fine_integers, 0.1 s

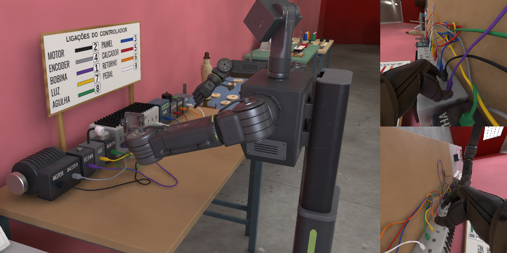R 451 -369 169, 58 5 -81, -9 100 0, 14, tips 12 21 104, 13 58 105, 6 36 62, -8 34 55, -18 33 50. L 641 -95 57, 67 -6 -74, 7 100 -2, 16, tips 13 -20 105, 12 -60 105, 5 -36 62, -8 -34 54, -18 -34 49. Base. Camera -153 1185 652, 36 -87 -33, -92 -38 2
45060,-36895,16930,-1151,25208,348,1373,1248,2067,10438,1271,5769,10538,572,3631,6173,-829,3356,5548,-1810,3299,5005,64055,-9528,5683,750,24070,-496,1592,1309,-1975,10460,1228,-6035,10517,547,-3619,6207,-811,-3397,5397,-1845,-3360,4871,0,0,0

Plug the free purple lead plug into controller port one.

45065,-36874,16943,-1157,25204,332,1416,1263,2072,10440,1245,5694,10534,569,3638,6189,-833,3349,5548,-1758,3322,4949,61284,-9457,8790,746,24059,-492,1670,1306,-1986,10460,1170,-6206,10506,522,-3640,6164,-811,-3396,5520,-1832,-3349,4914,-4,4,5
